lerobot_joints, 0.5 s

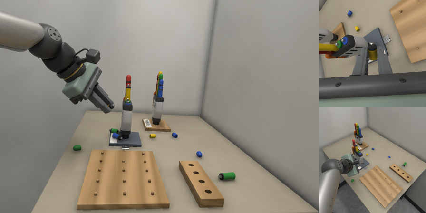R joints 77 77 91 131 -109 44 -86, 545 -14 134, 64 32 -70, -22 -79 -57, 15. Torso joints 498. Base. Camera 577 -678 281, 17 96 -20, 98 -15 10
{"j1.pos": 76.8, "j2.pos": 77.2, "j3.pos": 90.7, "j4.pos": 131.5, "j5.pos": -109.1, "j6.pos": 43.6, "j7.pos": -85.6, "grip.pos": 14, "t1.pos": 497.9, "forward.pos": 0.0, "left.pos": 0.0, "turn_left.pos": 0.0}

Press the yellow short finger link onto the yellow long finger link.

{"j1.pos": 76.4, "j2.pos": 78.4, "j3.pos": 87.9, "j4.pos": 128.6, "j5.pos": -114.7, "j6.pos": 20.7, "j7.pos": -113.5, "grip.pos": 0, "t1.pos": 497.9, "forward.pos": 0.0, "left.pos": -0.1, "turn_left.pos": 0.0}
